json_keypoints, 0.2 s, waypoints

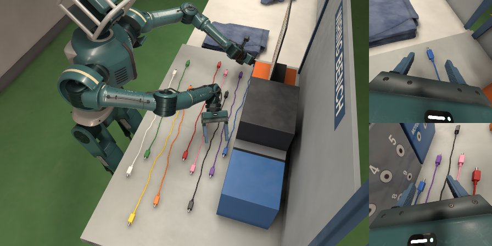R 552 -75 73, 34 -71 -62, -90 -43 -1, 78. L 598 521 72, 40 68 -62, 85 -52 -2, 78. Base. Camera 643 -926 1166, -17 62 -76, 95 30 3
{"right": {"points": [510.9, 9.5, 147.1, 595.8, -54.3, 72.8, 507.3, -96.3, 72.3]}, "left": {"points": [549.9, 439.5, 145.9, 639.8, 495.3, 71.2, 556.2, 546.4, 72.9]}, "base": [0.0, 0.0, 0.000]}

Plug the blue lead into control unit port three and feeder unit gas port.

{"right": {"points": [536.3, 32.8, 135.3, 616.1, -37.4, 61.0, 524.4, -72.1, 60.1]}, "left": {"points": [579.5, 455.6, 133.7, 665.0, 518.8, 59.4, 577.3, 562.7, 60.7]}, "base": [-0.6, -0.4, 0.000]}
